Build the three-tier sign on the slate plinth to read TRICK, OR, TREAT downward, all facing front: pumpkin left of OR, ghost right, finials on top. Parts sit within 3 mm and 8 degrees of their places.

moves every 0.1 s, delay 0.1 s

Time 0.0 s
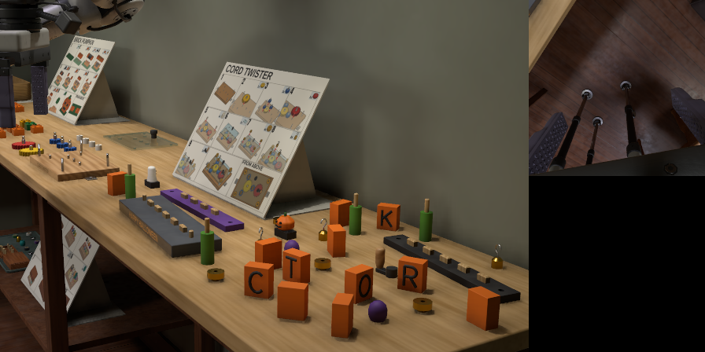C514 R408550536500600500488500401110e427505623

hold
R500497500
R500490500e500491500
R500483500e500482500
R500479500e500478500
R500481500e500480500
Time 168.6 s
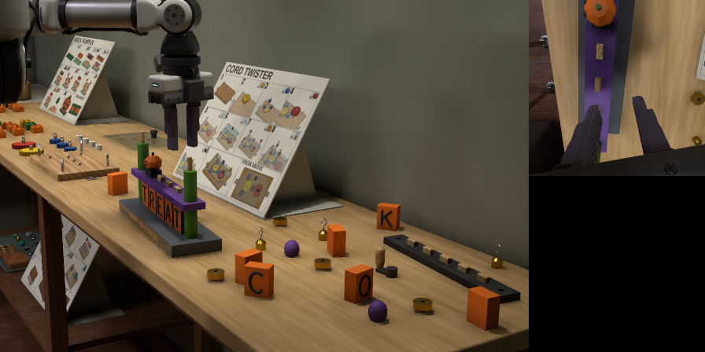C514 R463572590501600501570499572034e370514597

R537507457499475499500
R537506457500474499500
R538506458500473500500
R538507458499473500500
R537507458499474499500
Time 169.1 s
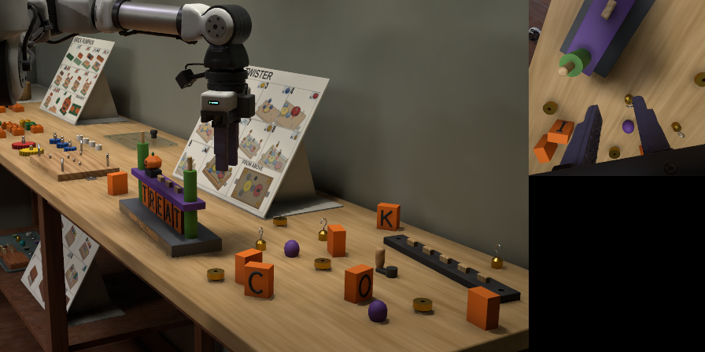C514 R483575566500600500528500596034e398512602

R537506458500474499500
R538506458500473499500
R538507457500474499500
R537507457500475499500e555505483
R537506457499475499500e552505480
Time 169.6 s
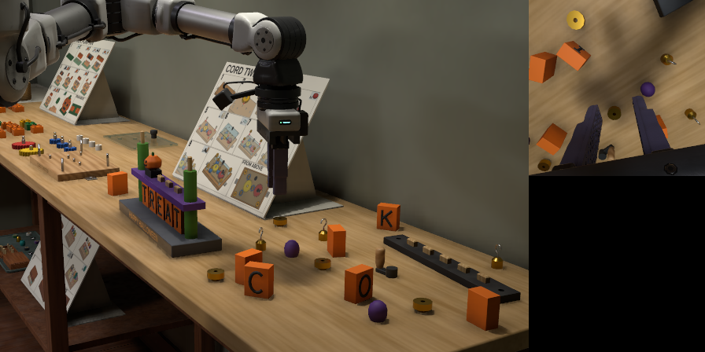C514 R503579543500600500479500598034e429510598

R538507457499476499500
R538507457500478500500
R537508458500479500500
R533509462500482499500
R527511470500487499500
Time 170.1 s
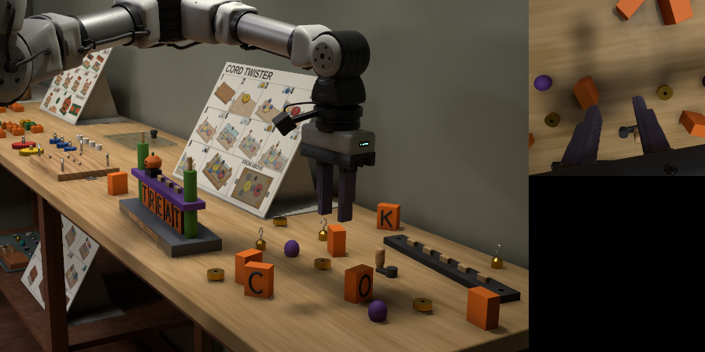C514 R523583519499600499441500580034e457512583

R518512480499492499500
R509512491499495499500
R502509498
R500504500
R500501500
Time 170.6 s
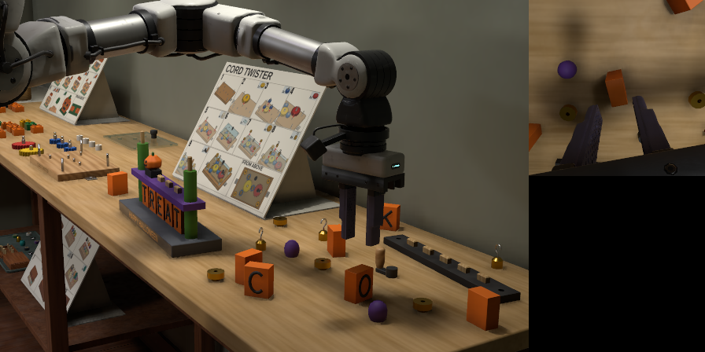C514 R530589512500600499432501573034e466515575

hold
hold
R500507500
R500517500
R500528500
R500534500
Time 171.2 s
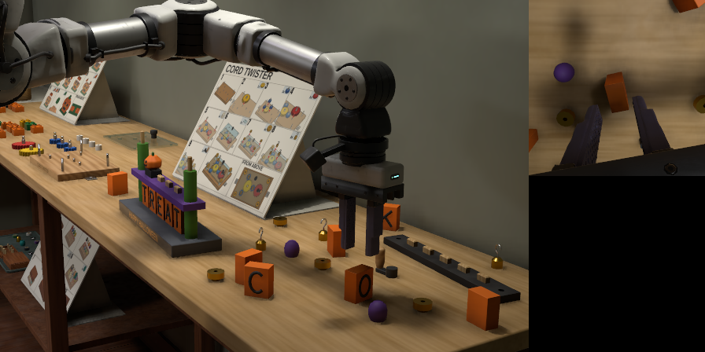C514 R530594512500600499432501573034e467517575

R500529500
R500519500
R500509500
hold
hold
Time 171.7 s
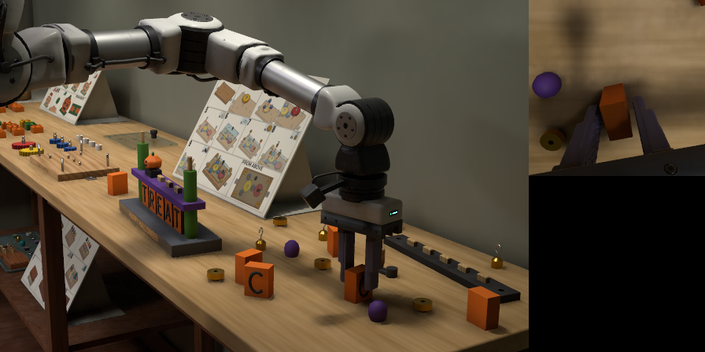C514 R530605512500600498432501573034e468524575

R500500500500500500466
hold
hold
hold
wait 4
R500491500
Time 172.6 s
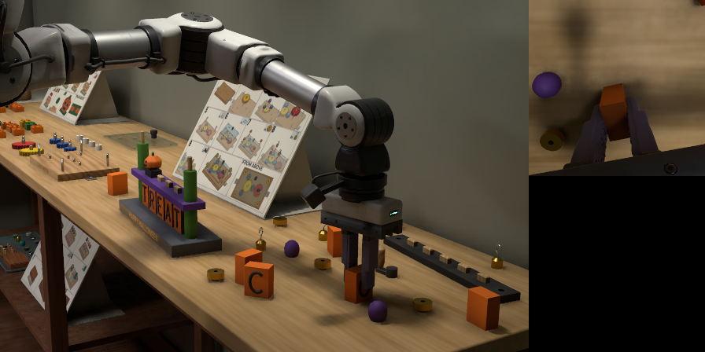C514 R530605512500600498432501573021e468524575

R500480500
R499468501501502500500
R496462504501505501500
R488464513500510501500
R478472524499515500500
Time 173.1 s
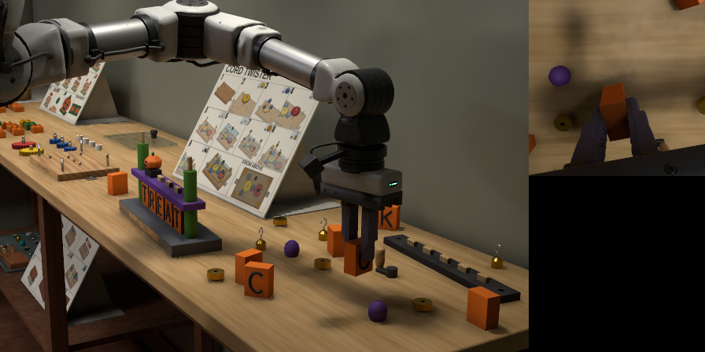C514 R529593513500600499434501575021e466517575

R468479534500519500500e461490531
R462484540500522500500e455494532
R460488543500525501500e450495531
R460490544500527501500e447496528
R460490543500527501500e446498524
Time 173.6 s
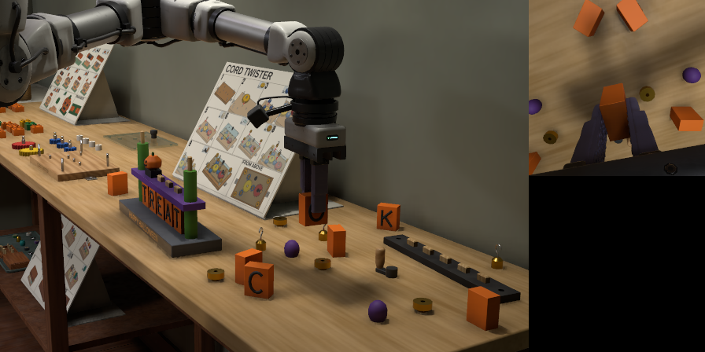C514 R512581531501600499467501594021e445511591

R461490542500528501500
R461491542500529501500
R461490542500529500500
R461490542500529500500
R461490542501529501500
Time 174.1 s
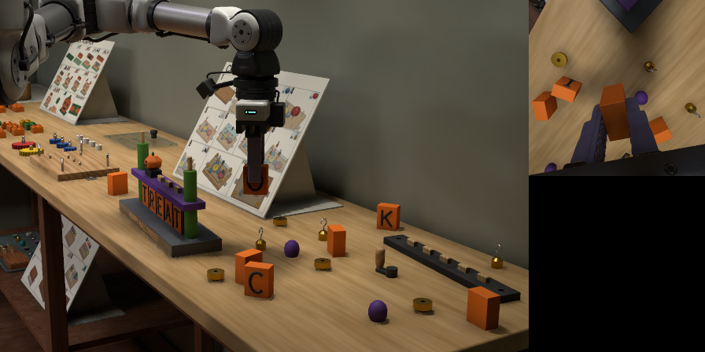C514 R491576554501600499520501598021e413510601

R461490542501528501500e443506500
R460490543500528501500
R460490543500527500500
R461490543500526500500
R461491543500525501500
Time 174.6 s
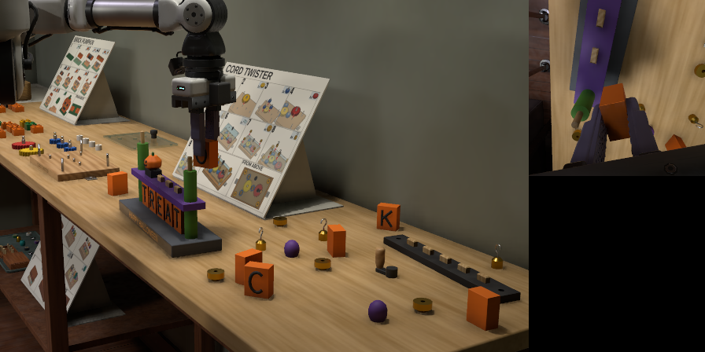C514 R470570578501600499567500575021e382514601

R462492542500522501500
R467496535500518500500
R474500528501513500500
R485506517501508501500
R495509507
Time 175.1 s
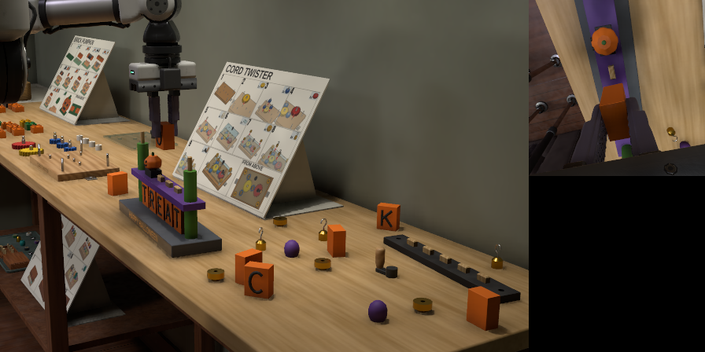C514 R451567598501600499589499545021e361517594

R499506501500501500500
R500502500
hold
hold
R500512500
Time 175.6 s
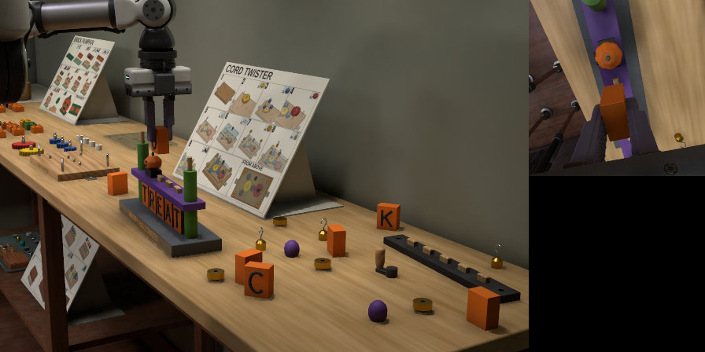C514 R450569600501600499591499542021e360519593

R500523501
R500526501
R500524500
R500519500
R500513500
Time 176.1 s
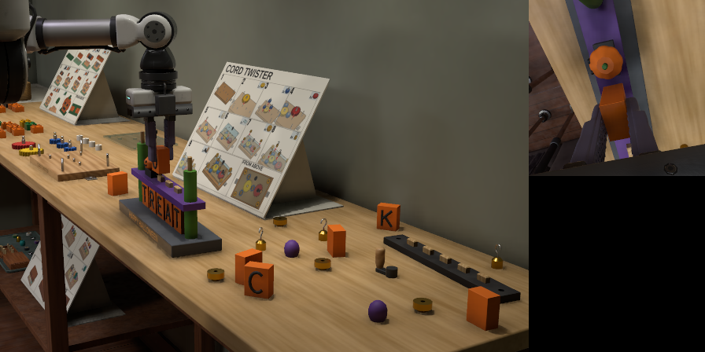C514 R450580600501600499591499543021e360524593

R500507500
hold
hold
R500502500500500500514
hold
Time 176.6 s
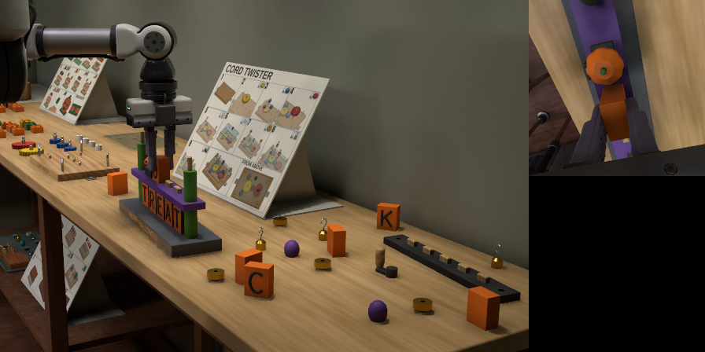C514 R450583600501600500590499543021e359525593

hold
hold
R500494500e499503500
R500486500
R502479499500501500500
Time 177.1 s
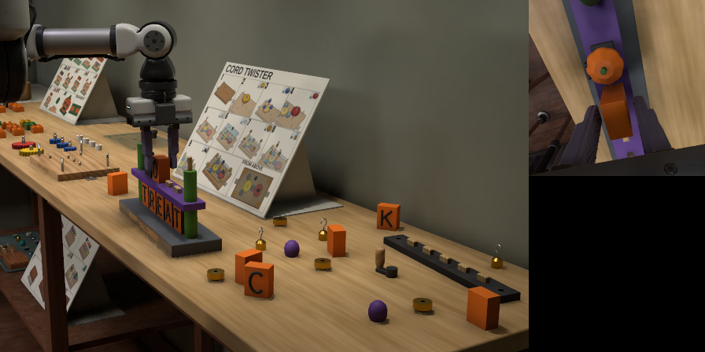C514 R450582600501600500590499543035e359526593

R505473498
R514475493500502500500
R527485486500502500500
R540496480500503500500
R549504476500505500500
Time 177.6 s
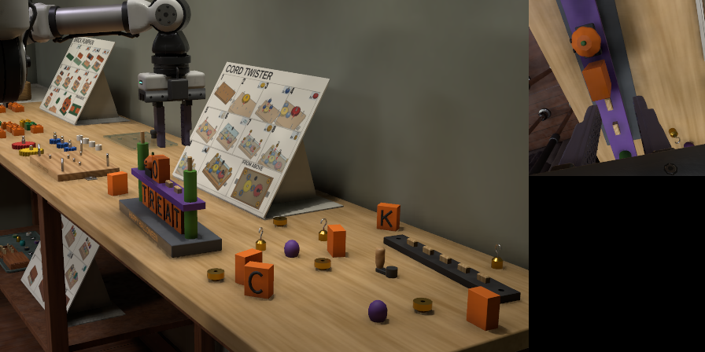C514 R458571596501600500592499540035e366520596

R554509474500506500500
R556511473500506500500
R556511472500506500500
R555511472500506499500
R555511473500506499500
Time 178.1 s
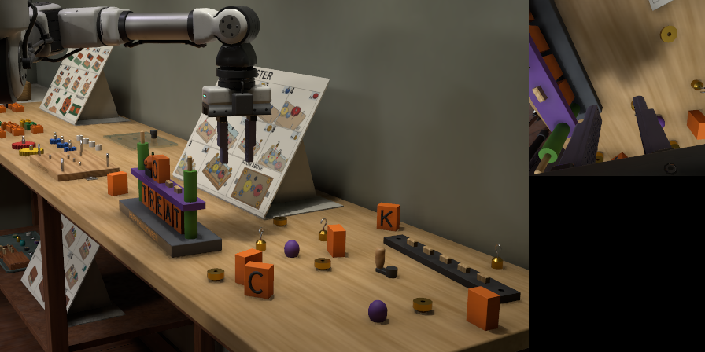C514 R488576581500600499596500529035e397520603

R556511473500506500500
R556511473500505500500
R554512473500505499500
R548513476500505499500
R539515481
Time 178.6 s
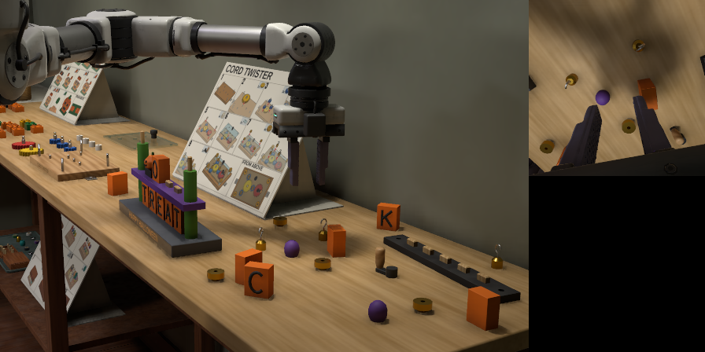C514 R517582566500600499598500519035e430522599

R527515488500502499500
R513513494
R504510499
hold
hold
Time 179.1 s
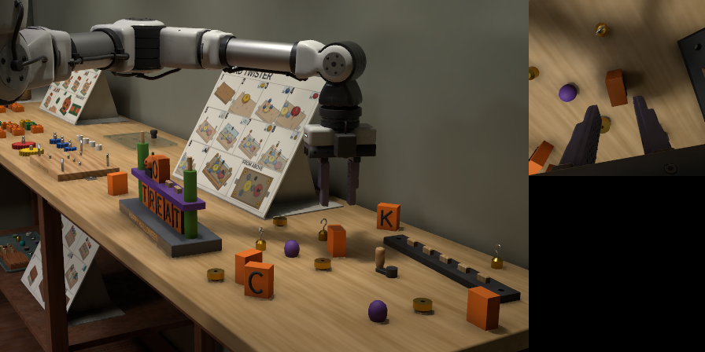C514 R527589561500600499599500517035e443526594

hold
R500507500
R500517500
R500528500
R500534500
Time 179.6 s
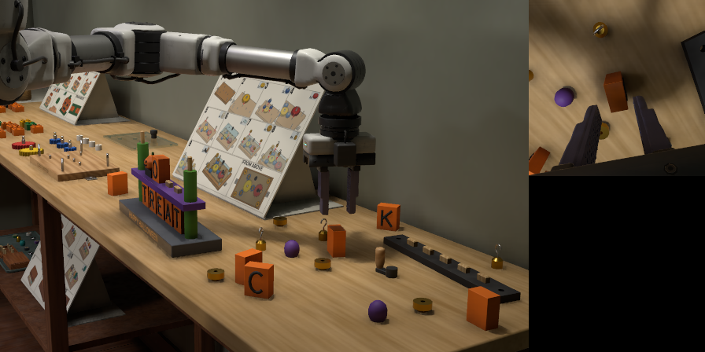C514 R527594561501600499599500517035e443528594

R500529500
R499519500
R500508500
hold
hold
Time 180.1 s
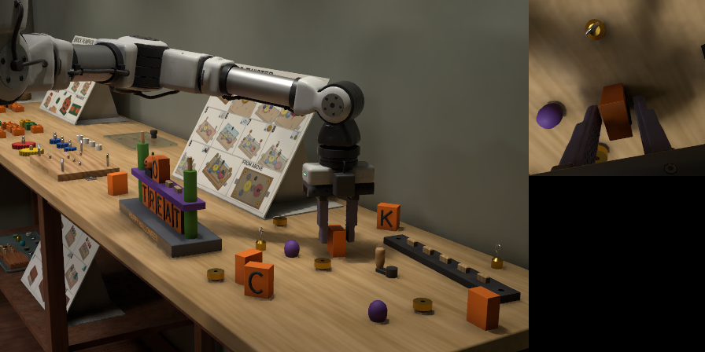C514 R527605561501600499599500517035e443534593

R500500500500500500465
hold
hold
hold
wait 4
R500492500e498500501
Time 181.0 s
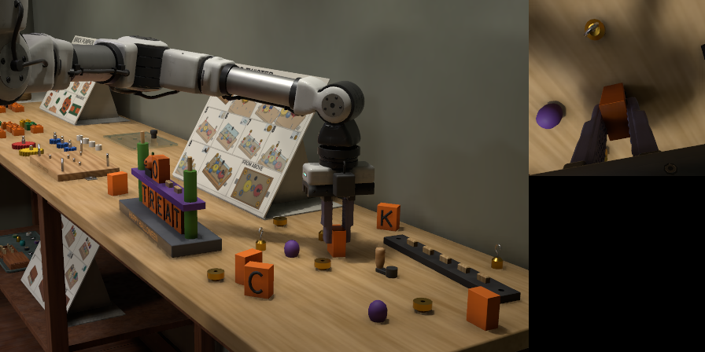C514 R527605561501600499599500517021e443534593

R500482500
R499470500500495500500
R497463501500489500500
R489465504500480500500
R481472508500472500500
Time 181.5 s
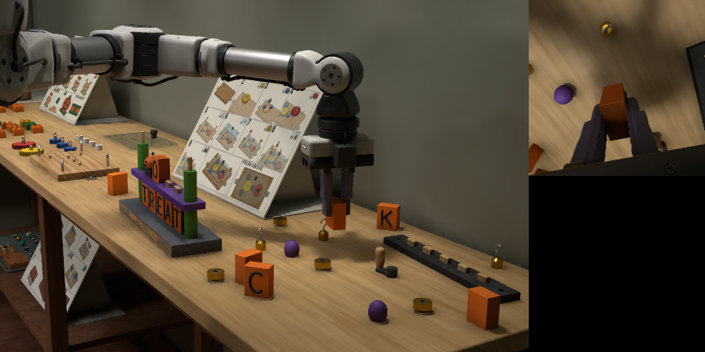C514 R526591562501600499596499528021e442529594

R475479510500466500500
R471484511500463501500
R471488511500462501500
R472490511500462500500
R472492511499462500500
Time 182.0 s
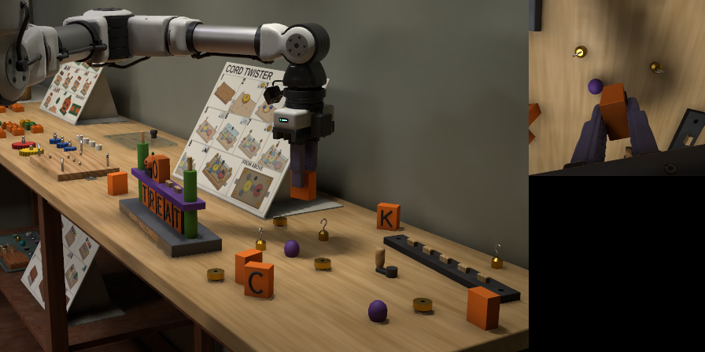C514 R512581568501600500558500582021e429522599

R472492511499462500500e472498506
R473492510500462500500
R474492510500462500500
R474492510500462501500
R474493510500462501500
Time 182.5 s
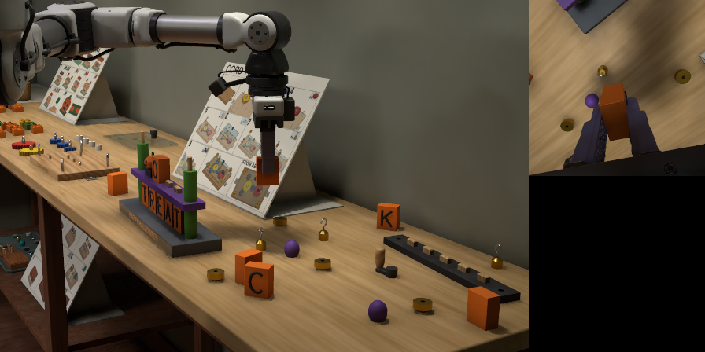C514 R497577573501600500489501599021e412519603

R474493510500462500500
R474492510500461500500
R474492510500461500500
R473492511500462500500
R473492511499462500500
